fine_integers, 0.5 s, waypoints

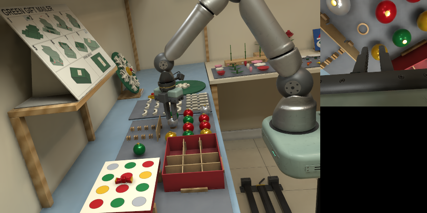R 490 -65 110, 0 0 -100, -84 54 0, 20. Base. Camera 384 972 551, 13 -93 -35, -99 -8 -14
48954,-6534,11043,-15100,27542,13,2008,0,0,0

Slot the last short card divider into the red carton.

55917,-19111,11042,-22047,22380,68,2007,0,0,0
